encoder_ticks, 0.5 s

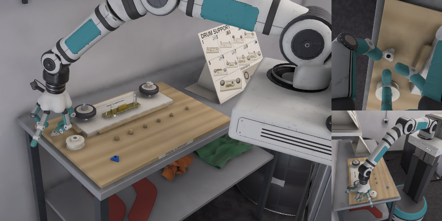R joints -4 75 57 0 40 158, 770 47 42, 13 1 -99, -90 -43 -12, 30, tips 0 -25 131, 113 -37 129, 13 18 131, -13 18 131, -112 -36 130. Torso joints 858. Base. Camera 43 900 748, 32 -81 -50, -91 -40 7
2006,2904,2699,2048,2501,3851,30,0,-25,131,113,-37,129,13,18,131,-13,18,131,-112,-36,130,858,0,0,2048

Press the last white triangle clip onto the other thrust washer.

2007,2981,2564,2046,2624,3856,32,0,-24,133,113,-36,129,15,19,132,-15,19,132,-114,-37,128,858,0,0,2048
